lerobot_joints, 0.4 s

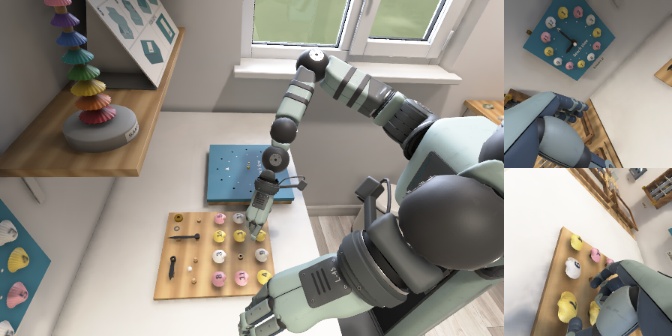R joints 114 45 50 116 26 2 -78, 471 -118 47, 1 0 -100, 57 82 0, 30, tips 13 10 91, 13 68 92, 5 37 62, -8 34 55. L joints 151 32 56 96 67 -18 -28, 527 194 334, 0 0 -100, -100 0 0, 81, tips 13 10 103, 18 -89 104, 3 -89 105, -11 -90 102. Torso joints 671. Base. Camera 615 303 672, -19 -72 -67, -98 19 7
{"right_j1.pos": 114.3, "right_j2.pos": 45.0, "right_j3.pos": 50.0, "right_j4.pos": 115.6, "right_j5.pos": 26.5, "right_j6.pos": 2.1, "right_j7.pos": -77.8, "right_grip.pos": 37, "right_thumb_x.pos": 12.9, "right_thumb_y.pos": 10.5, "right_thumb_z.pos": 91.0, "right_index_x.pos": 12.8, "right_index_y.pos": 68.5, "right_index_z.pos": 91.7, "right_middle_x.pos": 5.1, "right_middle_y.pos": 36.8, "right_middle_z.pos": 62.2, "right_ring_x.pos": -8.4, "right_ring_y.pos": 33.6, "right_ring_z.pos": 55.2, "left_j1.pos": 151.2, "left_j2.pos": 32.4, "left_j3.pos": 55.9, "left_j4.pos": 96.4, "left_j5.pos": 67.4, "left_j6.pos": -17.9, "left_j7.pos": -28.5, "left_grip.pos": 100, "left_thumb_x.pos": 12.6, "left_thumb_y.pos": 10.3, "left_thumb_z.pos": 103.3, "left_index_x.pos": 17.7, "left_index_y.pos": -89.0, "left_index_z.pos": 104.3, "left_middle_x.pos": 3.4, "left_middle_y.pos": -89.5, "left_middle_z.pos": 105.3, "left_ring_x.pos": -10.6, "left_ring_y.pos": -90.1, "left_ring_z.pos": 102.1, "t1.pos": 671.5, "forward.pos": 0.0, "left.pos": 0.0, "turn_left.pos": 0.0}

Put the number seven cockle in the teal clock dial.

{"right_j1.pos": 113.9, "right_j2.pos": 45.1, "right_j3.pos": 49.8, "right_j4.pos": 115.5, "right_j5.pos": 26.1, "right_j6.pos": 2.2, "right_j7.pos": -78.3, "right_grip.pos": 37, "right_thumb_x.pos": 13.1, "right_thumb_y.pos": 10.3, "right_thumb_z.pos": 91.0, "right_index_x.pos": 12.7, "right_index_y.pos": 68.4, "right_index_z.pos": 91.7, "right_middle_x.pos": 5.1, "right_middle_y.pos": 36.8, "right_middle_z.pos": 61.9, "right_ring_x.pos": -8.4, "right_ring_y.pos": 33.9, "right_ring_z.pos": 54.8, "left_j1.pos": 151.2, "left_j2.pos": 32.3, "left_j3.pos": 55.9, "left_j4.pos": 96.4, "left_j5.pos": 67.4, "left_j6.pos": -17.9, "left_j7.pos": -28.5, "left_grip.pos": 100, "left_thumb_x.pos": 12.6, "left_thumb_y.pos": 10.3, "left_thumb_z.pos": 103.3, "left_index_x.pos": 17.7, "left_index_y.pos": -89.0, "left_index_z.pos": 104.3, "left_middle_x.pos": 3.4, "left_middle_y.pos": -89.5, "left_middle_z.pos": 105.3, "left_ring_x.pos": -10.6, "left_ring_y.pos": -90.1, "left_ring_z.pos": 102.1, "t1.pos": 671.4, "forward.pos": 0.0, "left.pos": 0.0, "turn_left.pos": 0.0}
